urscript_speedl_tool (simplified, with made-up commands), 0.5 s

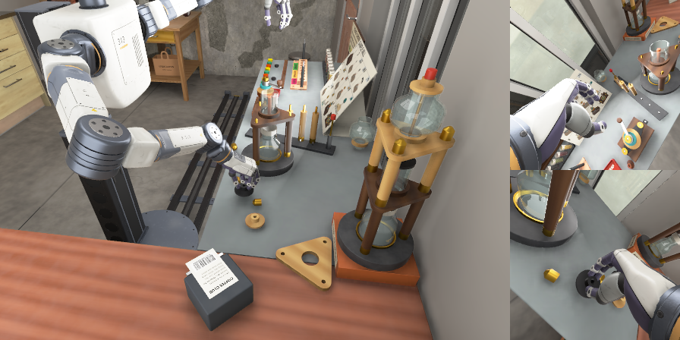R -35 654 771, 0 100 1, 99 0 13, 18, tips 15 28 124, 24 60 126, 6 60 125, -10 40 61, -21 40 55. L 78 286 1283, -3 100 0, -81 -2 59, 45, tips 15 -17 125, 24 -77 126, 6 -77 125, -10 -40 66, -21 -39 60. Base. Camera 710, 0 61 79, 100 0 0

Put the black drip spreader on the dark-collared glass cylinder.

right: speedl(in_tool([0.043, 0.024, -0.211, 0.00, 0.00, 0.00]), a=5)
right: rq_move(247)
right: set_thumb([0.000, 0.000, 0.000])
right: set_index([0.000, 0.000, 0.000])
right: set_middle([0.000, 0.000, 0.000])
right: set_ring([0.000, 0.002, -0.005])
right: set_little([-0.002, 0.002, -0.007])
left: speedl(in_tool([0.000, 0.000, 0.000, 0.00, 0.00, 0.00]), a=5)
left: rq_move(134)
left: set_thumb([0.000, 0.000, 0.000])
left: set_index([0.000, 0.000, 0.000])
left: set_middle([0.000, 0.000, 0.000])
left: set_ring([0.000, 0.000, 0.000])
left: set_little([0.000, 0.000, 0.000])
set_base([0.000, 0.000, 0.000])
